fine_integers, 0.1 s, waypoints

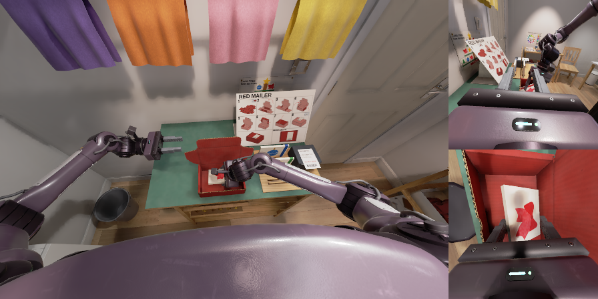R 425 -28 906, 32 30 -90, 94 0 33, 70. L 492 145 1100, 0 -100 0, -100 0 0, 40. Base. Head -5 56. Camera 127 -5 1586, 55 -5 -83, -9 -100 0
42495,-2779,90590,20966,22028,6999,7028,49222,14516,110047,12078,-12093,12079,4027,0,0,0,-855,9773

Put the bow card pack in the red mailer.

41051,-2798,89429,21713,22471,6277,7025,49193,14476,110047,12121,-12122,12081,4027,-1,6,-1,-726,9764
